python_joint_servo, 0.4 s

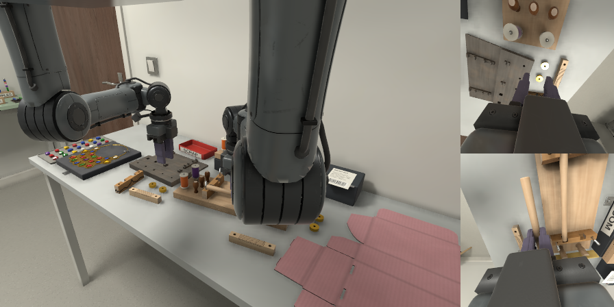R joints 1 0 -36 88 -22 -88 -43, 339 2 103, 0 0 -100, 98 19 0, 13. L joints -6 -6 27 100 -67 -93 -39, 343 301 123, 0 0 -100, -98 -19 0, 32. Torso joints 650. Base. Camera -167 -340 503, 73 53 -42, 59 -81 1
right.servo_j([0.013, 0.006, -0.629, 1.534, -0.384, -1.535, -0.753])
right.gripper.move(0.013)
left.servo_j([-0.107, -0.110, 0.463, 1.738, -1.174, -1.627, -0.675])
left.gripper.move(0.032)
torso.move(0.650)
base.move(0.000, 0.000, 0.000)

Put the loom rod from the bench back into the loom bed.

right.servo_j([0.265, -0.144, -0.598, 1.192, -0.393, -1.485, -0.762])
right.gripper.move(0.000)
left.servo_j([-0.107, -0.112, 0.465, 1.740, -1.175, -1.629, -0.676])
